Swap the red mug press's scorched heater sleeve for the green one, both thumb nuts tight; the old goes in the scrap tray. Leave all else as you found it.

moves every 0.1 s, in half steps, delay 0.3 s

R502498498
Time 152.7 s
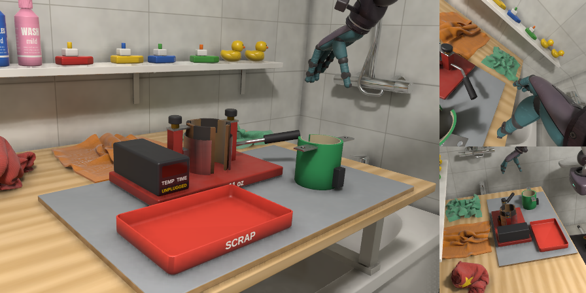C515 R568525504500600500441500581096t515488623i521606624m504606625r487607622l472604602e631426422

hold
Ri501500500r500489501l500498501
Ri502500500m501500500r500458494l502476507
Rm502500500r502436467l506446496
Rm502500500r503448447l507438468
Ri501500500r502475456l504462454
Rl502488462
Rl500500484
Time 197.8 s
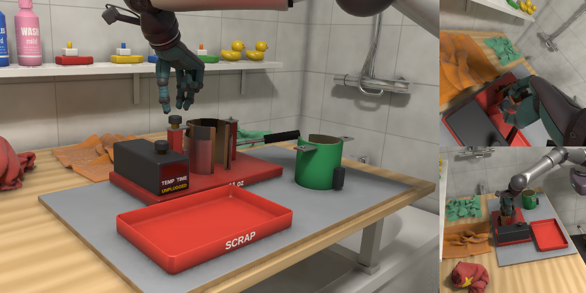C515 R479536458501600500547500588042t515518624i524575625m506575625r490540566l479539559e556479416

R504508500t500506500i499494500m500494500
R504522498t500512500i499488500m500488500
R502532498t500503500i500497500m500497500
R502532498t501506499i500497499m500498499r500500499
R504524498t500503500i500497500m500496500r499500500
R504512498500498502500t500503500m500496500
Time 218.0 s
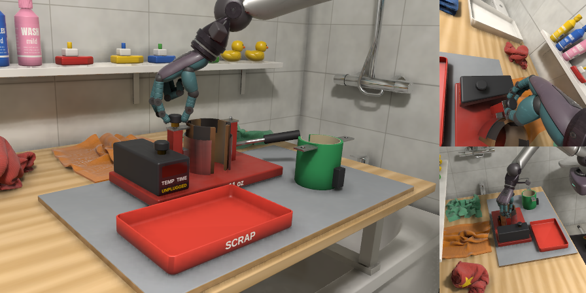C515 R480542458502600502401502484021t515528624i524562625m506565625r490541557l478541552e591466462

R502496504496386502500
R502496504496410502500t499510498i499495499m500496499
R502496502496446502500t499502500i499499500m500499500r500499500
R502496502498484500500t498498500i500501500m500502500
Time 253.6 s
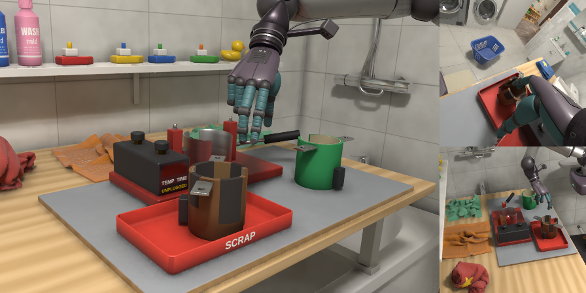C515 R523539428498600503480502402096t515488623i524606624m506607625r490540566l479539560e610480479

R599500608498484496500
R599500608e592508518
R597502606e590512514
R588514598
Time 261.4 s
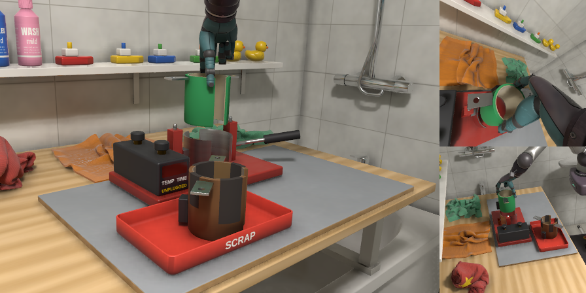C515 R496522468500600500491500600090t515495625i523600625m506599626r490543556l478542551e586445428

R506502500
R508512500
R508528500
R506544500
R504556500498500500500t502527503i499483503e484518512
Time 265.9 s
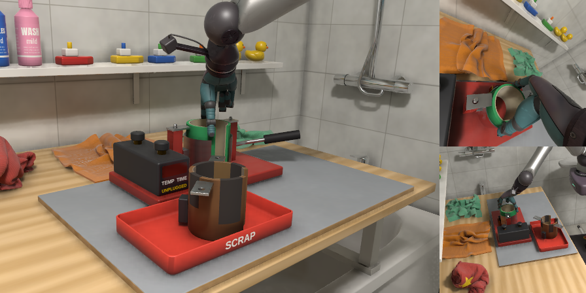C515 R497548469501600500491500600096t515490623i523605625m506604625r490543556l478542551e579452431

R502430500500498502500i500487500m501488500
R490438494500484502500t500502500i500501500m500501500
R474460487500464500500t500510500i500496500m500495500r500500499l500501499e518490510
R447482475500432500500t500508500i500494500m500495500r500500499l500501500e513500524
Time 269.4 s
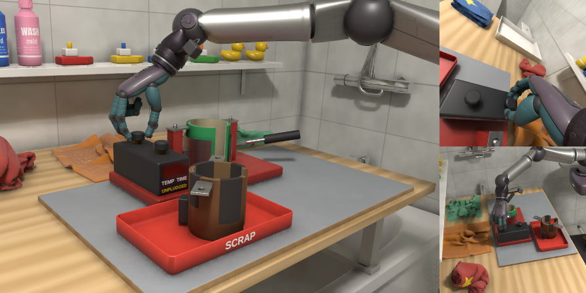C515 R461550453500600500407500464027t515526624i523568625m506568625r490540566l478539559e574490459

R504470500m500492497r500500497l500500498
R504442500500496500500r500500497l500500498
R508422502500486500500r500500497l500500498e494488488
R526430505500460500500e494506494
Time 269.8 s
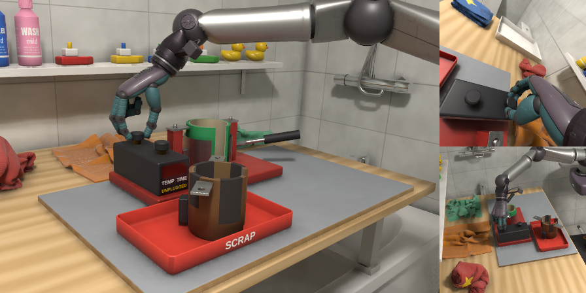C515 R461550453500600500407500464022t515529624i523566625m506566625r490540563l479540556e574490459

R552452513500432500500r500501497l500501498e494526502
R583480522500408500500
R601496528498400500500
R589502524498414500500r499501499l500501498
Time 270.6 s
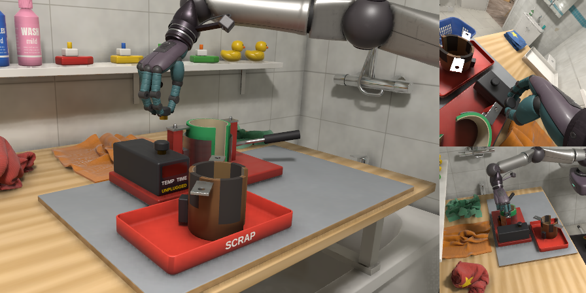C515 R476538458500600500443500418022t515529624i524566625m506566625r490541557l478541552e574492460

hold
hold
hold
hold
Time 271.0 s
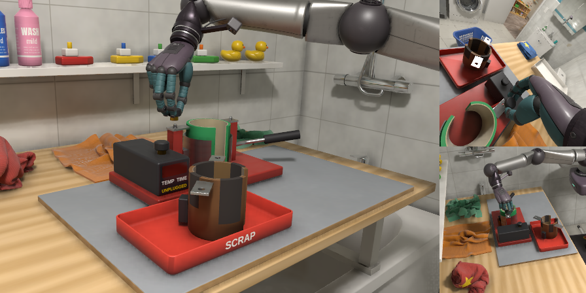C515 R479538458500600499456499410022t515529624i524566625m506566625r490542556l478542551e572494459

R504500500
R504502502
R504506502
R504510500
R504512498
R504512498
R504508500
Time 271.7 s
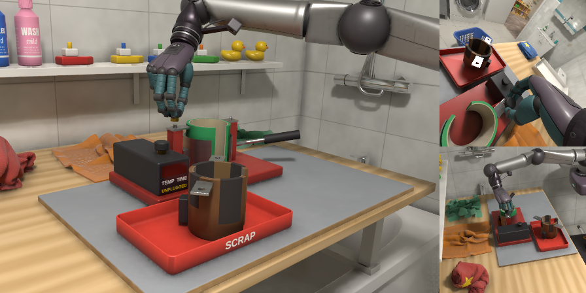C515 R479539459500600499456500410022t515529624i524566625m506566625r490542556l478542551e572494459

R504506500502504500500
R502502500502528500500
R504502500502556500500
R504502500500590500500e598446570
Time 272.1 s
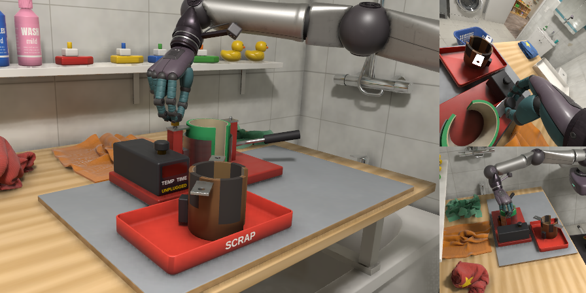C515 R480541459500600499456500410022t515529624i524566625m506565625r490542556l478542551e573495460

R504502498500612502500
R504502498498624502500
R504504496500626502500
R504504496500622502500
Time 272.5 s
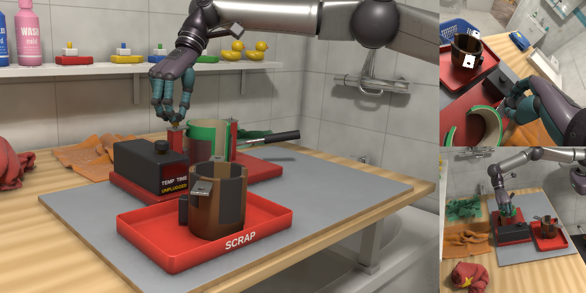C515 R480541459501600501435501424022t516529624i524566625m506565624r490542556l478542551e581490467

R504506496500620502500e491362392
R504506498500618502500
R504504500500618502500
R504504500500620502500t504517495m500494498r500501500
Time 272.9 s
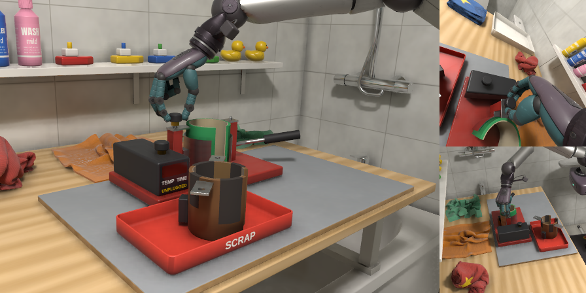C515 R480541458501600501401502484022t515528624i524565625m506565624r490542556l478542551e592470465

R504502500502624502500
R502502500502630500500e423506382
R502502500502634500500
R502502500502636500500
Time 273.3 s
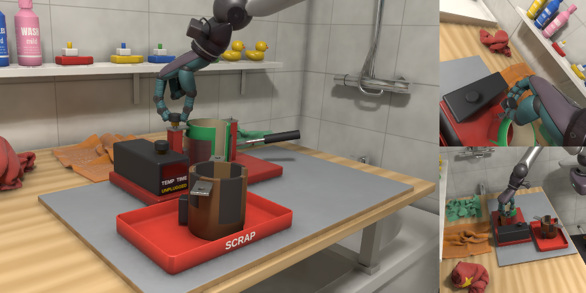C515 R480541458501600499412501548022t514529624i524565625m506565624r490542556l478542551e586453443

R502502500504636498500
R502502500504632498500
R502502498502618498500
R504502498500594498500
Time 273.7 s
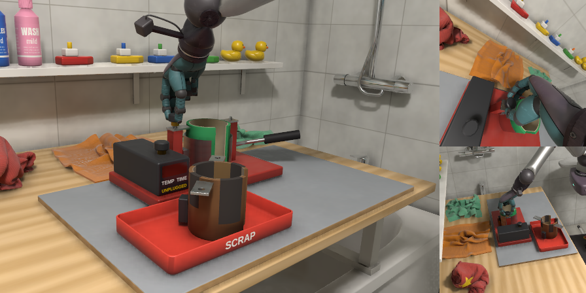C515 R480541458499600498468501595022t514528624i524565625m506565624r490543556l478542551e573455425

R504502498500560498500
hold
R506502498
Rt506517495i498494498
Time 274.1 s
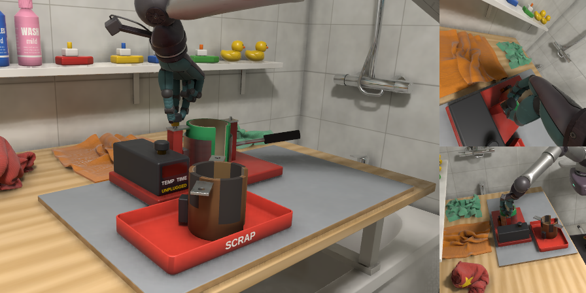C515 R479541458499600500535500594022t513528624i524564625m506565624r490543556l478542551e559474419

hold
Rt505516495
Rt501507498i500497499m500498499
R504502500500498500500t499499500i501500500m500501500
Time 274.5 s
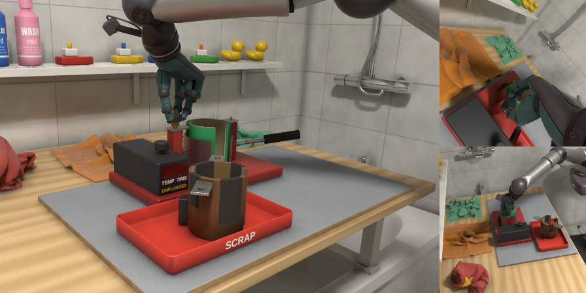C515 R479541458500600500547500588022t515528624i523565625m506565624r490543556l478542551e556480419

R504502500500478500500t499497500i501502500m500503500
R504500500500452500500t499496500i500504500m500505500e534430511
R504498498500420500500t500495500i500506500m500506500r500499502l500499501
R506496498500394500500t500495500r500500504l501498505
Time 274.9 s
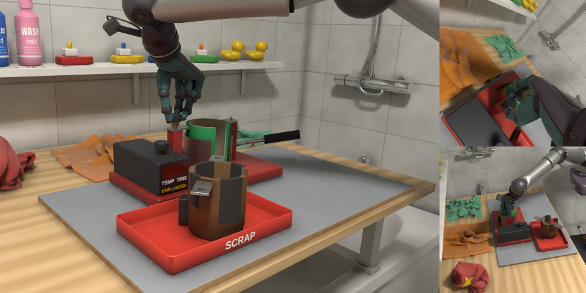C515 R479541458500600500547500588023t515527624i524566625m506566624r490543556l478542551e556480419

R506496496500376500500t501497501m500502501r500499504l500499504
R506498496500368500500t501499501r500497504l500499503
R506498496500366500500r500498504l501498503e588430568
R504498496500366500500t500501500r500499505l501498503
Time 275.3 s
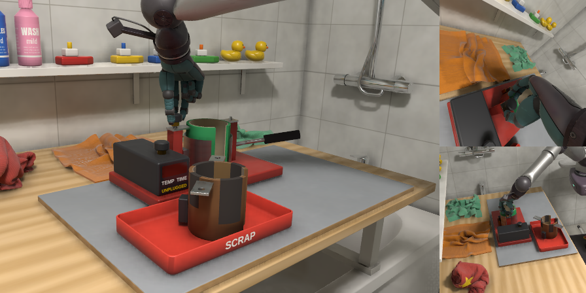C515 R479542459500600500512500599035t514522624i524571625m506572624r490542558l478541552e564465421

R504498496500368500500
R502496498500374502500r500500502l500500502
R502496500498380502500r500500501
R502494502498382504500e560588661
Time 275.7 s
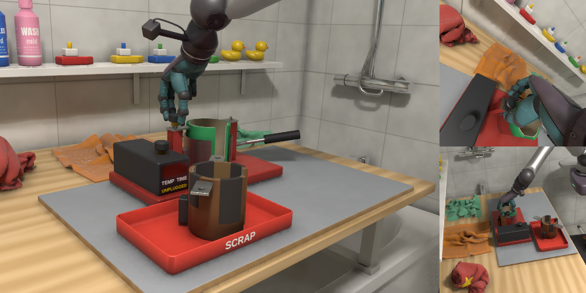C515 R480542458501600500441501580036t515521625i524572625m506572625r490540563l479538557e579452430

R500492504498384504500l500501501
R500490506498382504500
R502490508498380504500
R502494506496374502500
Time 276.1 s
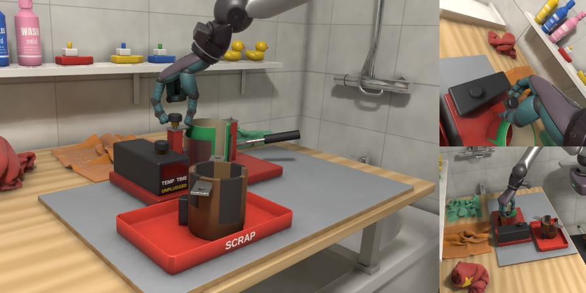C515 R480542457502600501401502514036t515521625i524572625m506572625r490540566l479538559e591462458

R504498506496372502500t500505500i500496500m500495500
R504500502496380500500t500506500
R504502502498398500500i500496500m500495500
R506500498498432500500t500505500i500496500m500495500
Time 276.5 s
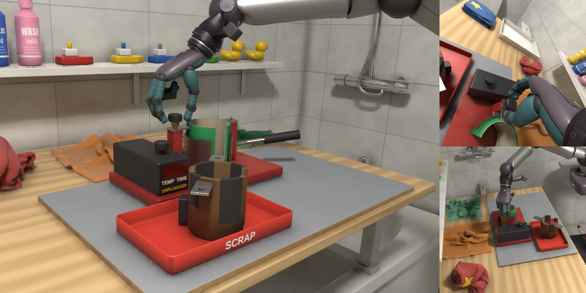C515 R479541458501600501414501448036t515521625i524572625m506572625r490540566l478539560e587484469

R506500498498468500500t500500499i500496500
R506498498500512500500i500496500e510500514
R504498500500548500500t500507498i499499500m500498499
R506498500500586500500t501515497i499497499m500496498r500500497l501500497
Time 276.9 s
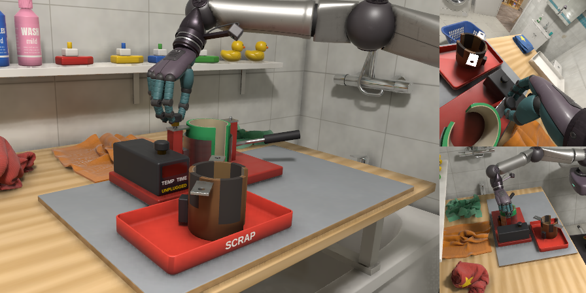C515 R479541459500600500450500413026t515526625i524567625m506566625r490540566l478539560e576493462

R506498500500610500500t502520495i499495498m500493497
R504498498500622502500t502517496i499493498r500500497e584392518
R504498496500624502500i499492498m500491497r500500497l501500497
R504500496500622502500r500500497
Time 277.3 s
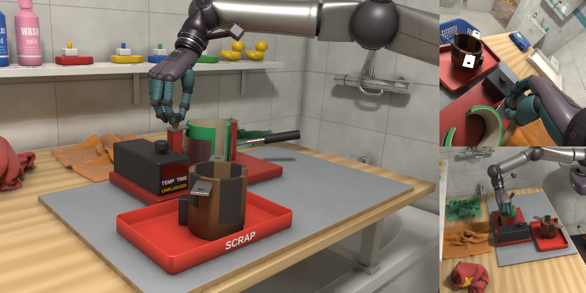C515 R479541459501600501436501423023t515528624i524566625m506565625r490540565l479539559e582491467

R504500496498620502500t503517495
R504500496498618502500r500500497l500500498e467376363
R504500498500618502500
R502500498500618502500
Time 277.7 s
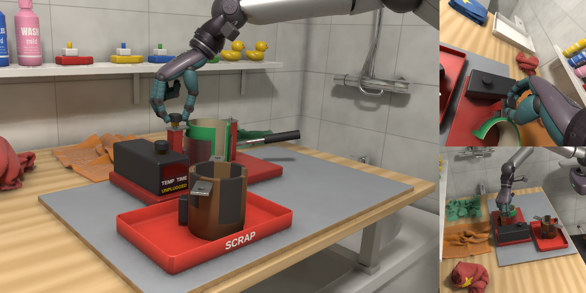C515 R480541458501600501402501483022t514529624i524566625m506565625r490540561l479539555e592471466

R502498498502624502500r499501498l500501498e429470362
R500498498502628500500
R500498498504634500500
R500498498504636500500r500501499l500501499
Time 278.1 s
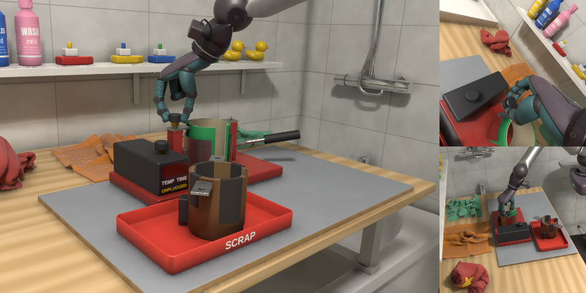C515 R480542458501600499412501547022t514529624i524566625m506565625r491540559l479539553e586452443

R500498498504636500500
R500498498502632498500
R500498498502618498500t504518495r500502499l500501500
R502498498500596498500t503513497i499496499m500495498r500501500
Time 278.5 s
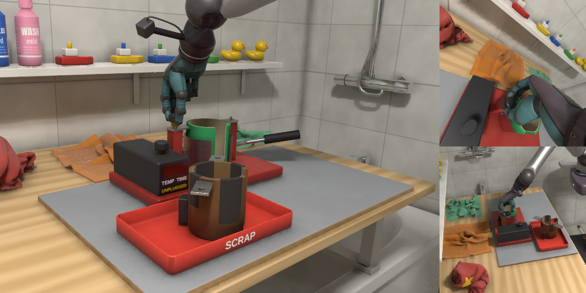C515 R480541458500600499476501597022t515528624i524565625m506564625r490541557l478541551e570458423

R502498496500560498500t502504499i500499499m500498499
R504498498500524500500t501499500i500502500m500501500r500499500l500499500
R504498498500480500500t501497500i500504500m500503500r500499500
R504498496500444500500t501495500i500506501m500506500r500499501e538426509
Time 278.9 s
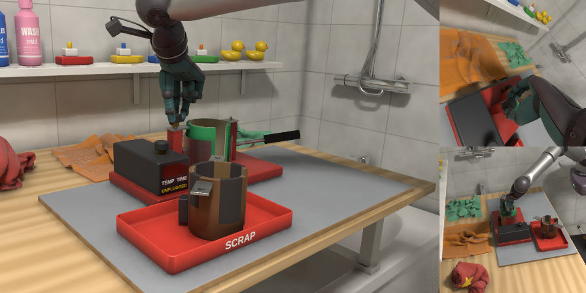C515 R479541458500600500539500592022t513527624i524564625m506564625r490542556l478542551e558477419

R504498496500410498500t502495500i500506501m500508500r500499502l501499504
R504498496500386500500t501496500i500504500m500505500r500499506l501499503
R506498496500372500500t501499500r500500505l501499506
R506498496500366500500r500500503e589414556
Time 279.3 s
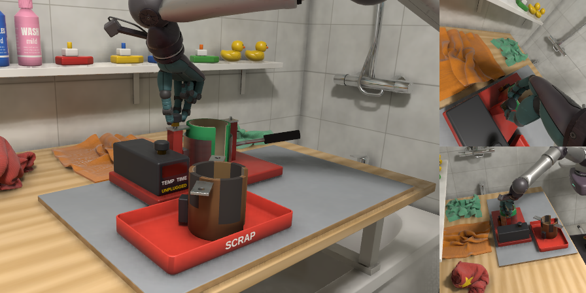C515 R479542459500600500528500596031t514523624i524569625m506569625r490541557l478541551e562468420

R506498494500366500500r500500502l500499504
R504498496500366502500r500500502l500500502
R504498496500372502500l500500502
R502498498498376502500r500500502e569530638
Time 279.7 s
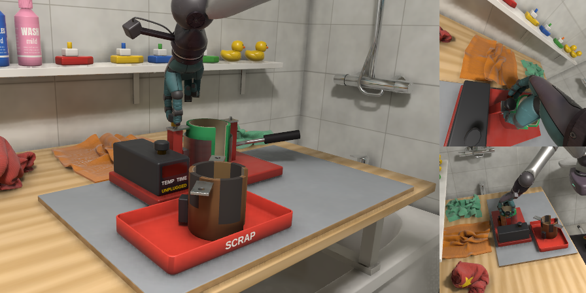C515 R480542459501600500458501591037t515521624i524572625m506573625r490541562l479539557e576453428

R500496500498382502500r500500502
R500494502498382504500e556604663
R500490504498382504500
R502490506498380504500
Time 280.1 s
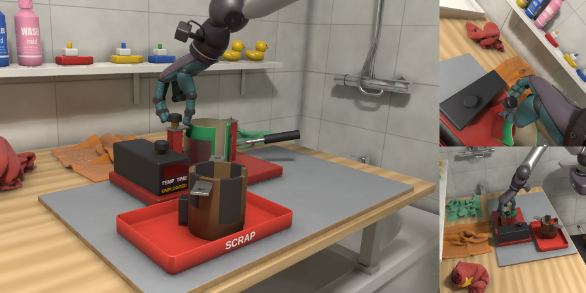C515 R480542458502600500412502548037t515521624i524572625m506573625r490540564l478539559e585452441

R502492508496378504500
R502496506496374502500
R504498504496376502500t500505500i500496500m500495500
R504500500496386500500
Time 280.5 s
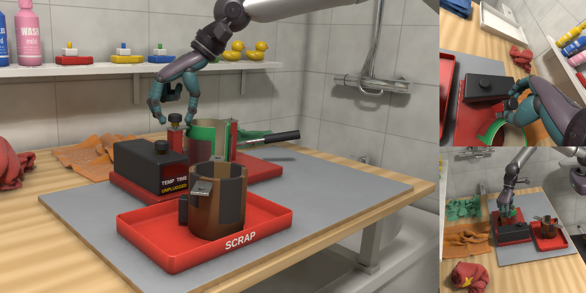C515 R480542457502600502402502483037t515521624i524572625m506573625r490540566l478539560e592470465

R504502500498410500500t500505500i500496500m500495500
R506502498498444500500t500504500i500496500m500495500
R506500498500484500500t500504500i500496500m500495500
R506498500500528500500t500499500i500496500e533494531
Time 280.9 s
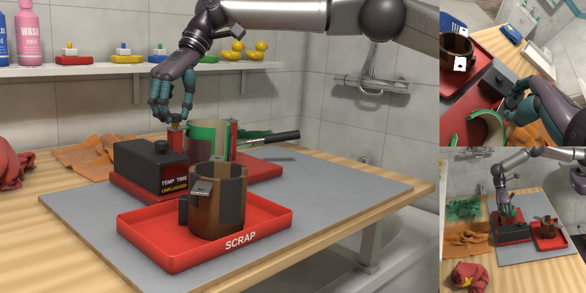C515 R479541459500600501435501424030t515524624i524569625m506569625r490540566l478539560e582490467

R504498500500566500500t500505499i499499500m500498499
R504498500500598500500t501512497i499497499m500496498r500500497l500500497
R506498500500616500500t502518495i499494498m500493497l501500497
R506498498500624502500m500493497
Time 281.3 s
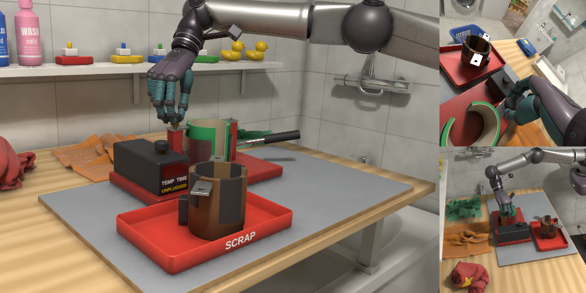C515 R479542458500600500447500415025t515526625i524565625m506565626r490540566l478539560e579492465

R504498496498624502500t502517496i499492498m500491497r500500497l501501498
R504500496498620502500l501500498
R504500496500618502500r500500497l500500498
R504500496500618502500t504517495r500500497l500500498e458384353
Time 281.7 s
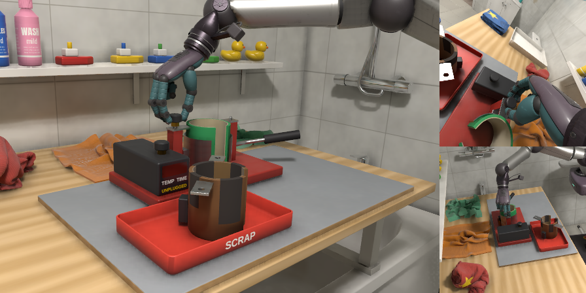C515 R480542459501600501410502456022t514528624i524566625m506565625r490540563l479539557e590480469

R504500498502618502500
R504498498502620502500t505516495r499501497l500501498
R502498498502626502500
R502498498502632500500e421516390
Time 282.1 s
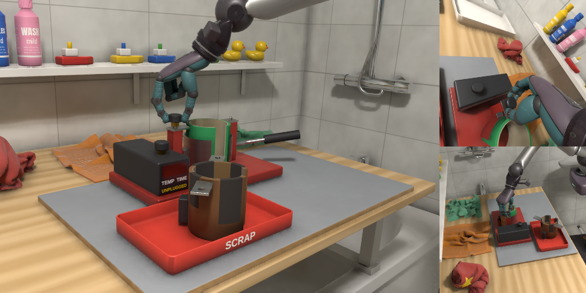C515 R480542458501600499405501531021t513529624i524565625m506565625r491540559l479540554e587454446

R500498498502634500500r500501499l500501498
R500498498504634500500
R500498498504634498500
R500498496502626498500t504518495r500502499
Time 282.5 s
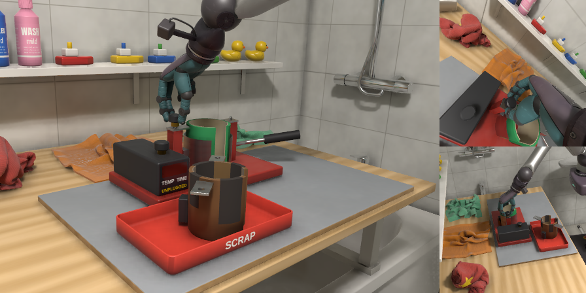C515 R480542458500600498448501585022t515528624i524565625m507564625r490541557l478541552e576454427

R500498496502612498500
R502498496502584498500
R502498496502550500500
R502498496500522500500
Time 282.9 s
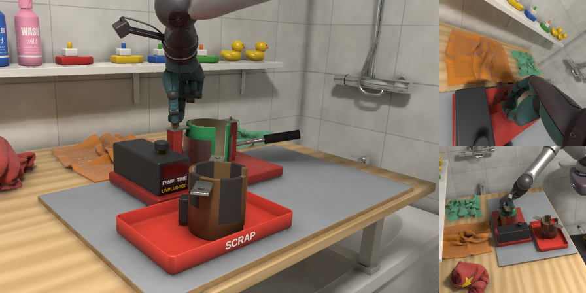C515 R480542458500600499511501599022t514527624i524564625m506563625r490542556l478542551e564465420

hold
R502498498t506518495
hold
Rt505514497i499495499m499494498
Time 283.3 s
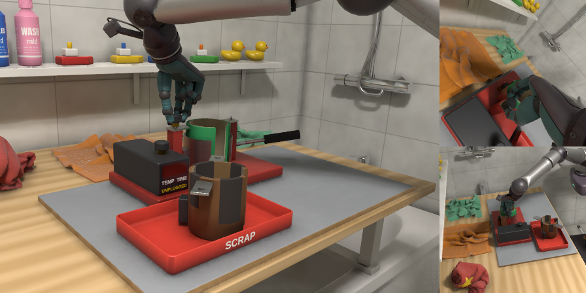C515 R480542458500600500546500589022t514528624i524564625m506564625r490543556l478542551e557479418

Rt501505499i500498499m500498499
R502498498500494500500t499499500i500501500m500501500
R502498500500470500500t500497500i500503500m501503500
R502498498500442500500t500495500i500505500m500505500e540420511
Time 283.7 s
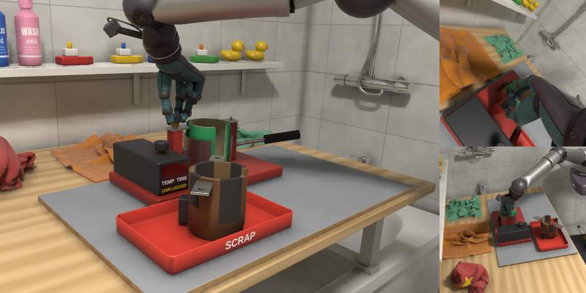C515 R480542458500600500547500588022t514528624i524565625m506564625r490543556l478542551e556480418

R504498498500410500500t501494500i500506500m500508500r500498504l500499504
R506496496500388500500m500506500r500499503l500499503
R506496496500374500500t501498500m500503500r500498507l501498506
R506496496500368500500t501500500r500499504l500500503
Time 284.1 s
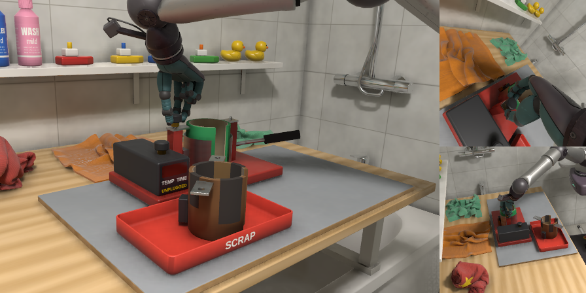C515 R479542459500600500535500594028t514524624i524568625m506567626r490543556l478542551e559474419

R504498496500364500500r500500504l500500503e586438572
R504498496500366500500r500500502l500500502
R504498496500370502500r500500502
R504498498500376502500
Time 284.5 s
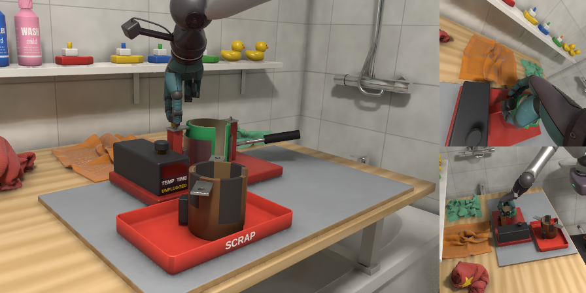C515 R480542459500600500470500595037t515520624i524572625m506573626r490541562l478540556e572456424

R502496500498380502500r500500502l501500501
R500494502498382502500r500499501e556600663
R500492506498382504500r500499501
R500490508498382504500l500499501
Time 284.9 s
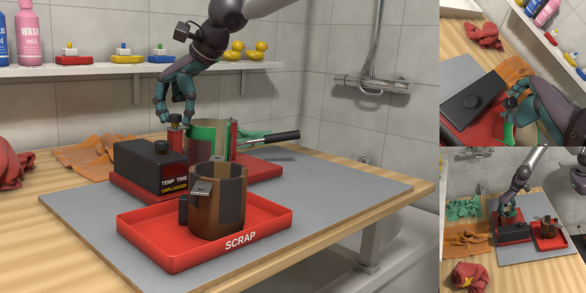C515 R480542458502600500413501549037t515521624i524572625m506573626r490541564l478540558e585452440

R502492508496378504500
R502494506496374502500
R504498504496374502500t500505500i500496500m500494500
R504500502496384502500
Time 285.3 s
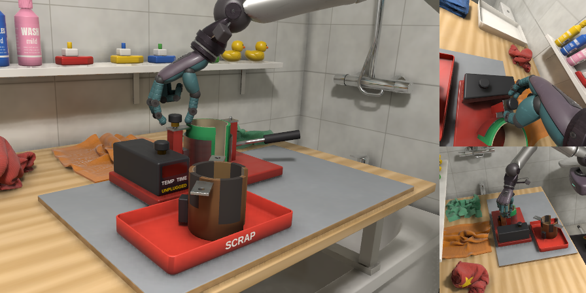C515 R480542458501600502403502476037t515521624i524572625m506573626r490540566l479539559e591475468

R504502498498406500500i500496500m500494500
R506502498498442500500t500504500i500496500m500495500
R506500498500480500500t500504500i500496500
R506498500500524500500t500501500i499500500m500499499e529496527
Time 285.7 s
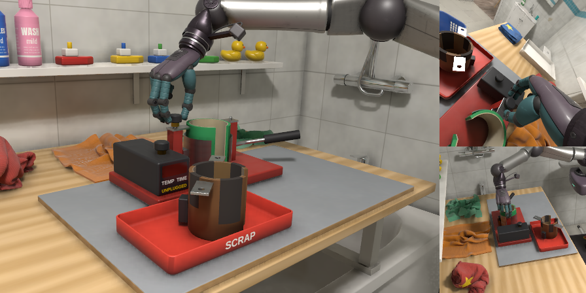C515 R479541459500600501434501425030t515524624i524569625m506569626r490540566l479539560e582489467

R504498500500562500500t500505498i499499499m500497498r500500499l500500499
R504498500500594500500t501510497i499496498m500494497r500500497l501500497
R506498498500614500500t502516496i499492498m500492497
R506498496500624502500r500500497l501501497
